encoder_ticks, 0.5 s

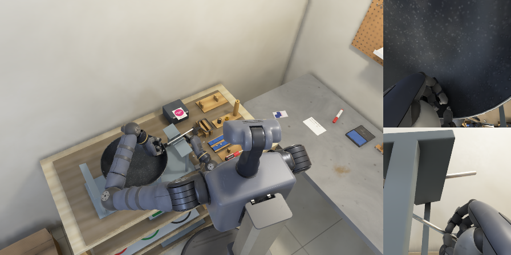R joints 21 13 -68 83 -95 -47 151, 537 89 110, 72 62 -30, 54 -24 80, 0, tips 18 40 105, 19 55 107, 7 45 63, -11 43 56, -22 42 51. L joints 38 52 -35 103 92 -94 164, 483 204 179, 27 -83 -49, 57 -27 77, 4, tips 18 -33 106, 18 -61 108, 6 -43 74, -10 -40 66, -21 -39 60. Torso joints 729. Base. Camera -417 386 1478, 58 -22 -78, -33 -94 2
2293,2196,1271,2988,963,1511,3766,0,18,40,105,19,55,107,7,45,63,-11,43,56,-22,42,51,2485,2635,1647,3216,3098,980,3915,4,18,-33,106,18,-61,108,6,-43,74,-10,-40,66,-21,-39,60,729,0,0,2048

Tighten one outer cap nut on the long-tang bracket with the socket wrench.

2293,2195,1269,2986,961,1511,3766,0,22,65,87,27,25,75,7,45,63,-10,43,56,-22,42,51,2484,2635,1647,3217,3098,981,3916,0,18,-37,106,18,-56,108,6,-44,74,-10,-40,66,-21,-39,60,729,0,0,2048
